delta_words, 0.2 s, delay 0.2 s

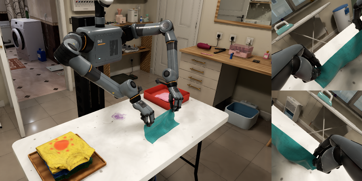R 87 641 937, 10 99 0, 75 -7 -65, 0, tips 18 44 121, 25 60 124, 6 58 124, -14 43 56. L 251 638 1087, -8 98 -17, -50 11 86, 0, tips 17 -43 122, 24 -58 125, 6 -56 123, -14 -43 57. Base. Camera 735, 2 43 90, 100 -4 0

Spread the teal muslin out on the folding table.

R left 14 down 12 away 14 tipnear 3 tipright 3t501510496i499491497m500493497r500500500 L left 13 down 12 away 15 tipnear 3 ccw 1 tipright 2t502487494i499509497m500507497r500501500 B500500500
